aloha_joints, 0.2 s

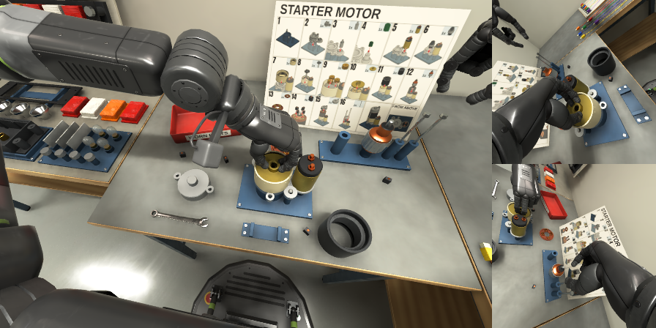R joints 123 67 -87 101 117 -78 -18, 461 -273 1063, 0 0 -100, 56 83 0, 14, tips 15 27 124, 15 68 125, 7 44 74, -10 40 66, -21 39 60. L joints 121 38 -102 127 99 -43 7, 356 3 940, 5 -3 -100, -16 99 -3, 17, tips 15 -30 124, 24 -62 125, 6 -62 126, -10 -43 56, -22 -41 51. Torso joints 197. Base. Camera 138 12 1268, 53 12 -84, 17 -98 -3
[2.118, 0.671, -1.783, 2.216, 1.725, -0.748, 0.123, 0.18, 0.015, -0.030, 0.124, 0.024, -0.062, 0.125, 0.006, -0.062, 0.126, -0.010, -0.043, 0.056, -0.022, -0.041, 0.051, 2.152, 1.174, -1.518, 1.758, 2.041, -1.367, -0.307, 0.15, 0.015, 0.027, 0.124, 0.015, 0.068, 0.125, 0.007, 0.044, 0.074, -0.010, 0.040, 0.066, -0.021, 0.039, 0.060, 0.197, 0.000, 0.000, 0.000]

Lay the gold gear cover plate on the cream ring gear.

[2.118, 0.671, -1.783, 2.216, 1.725, -0.748, 0.124, 0.17, 0.015, -0.029, 0.124, 0.024, -0.063, 0.125, 0.006, -0.063, 0.125, -0.011, -0.044, 0.055, -0.021, -0.041, 0.051, 2.152, 1.174, -1.518, 1.758, 2.041, -1.367, -0.307, 0.15, 0.015, 0.026, 0.124, 0.014, 0.067, 0.126, 0.006, 0.044, 0.074, -0.010, 0.040, 0.066, -0.021, 0.039, 0.060, 0.197, 0.000, 0.000, 0.000]
